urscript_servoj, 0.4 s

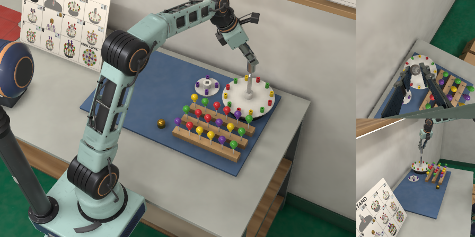R joints 8 27 -3 80 -17 51 42, 651 -185 262, 32 -32 -89, -70 -71 0, 26. Torso joints 305. Base. Camera -441 -613 1421, 51 35 -78, 50 -87 -6
servoj([0.1387, 0.4771, -0.0564, 1.3995, -0.2997, 0.8942, 0.7394])
rq_move(206)
set_torso([0.305])
set_base([0.000, 0.000, 0.0000])

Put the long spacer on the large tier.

servoj([0.1276, 0.4768, -0.0631, 1.4389, -0.3113, 0.8577, 0.7618])
rq_move(215)
